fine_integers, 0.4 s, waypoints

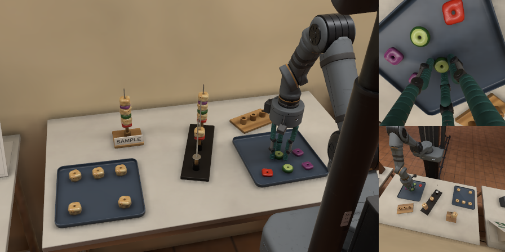R 545 -49 20, 0 0 -100, -18 98 0, 34. Base. Camera -481 524 939, 79 -20 -58, -23 -97 2
54489,-4877,2029,-2784,31259,61,3412,0,0,0

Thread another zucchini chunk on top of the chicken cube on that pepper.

54493,-4832,3777,-2665,31263,63,2814,-47,-1,0
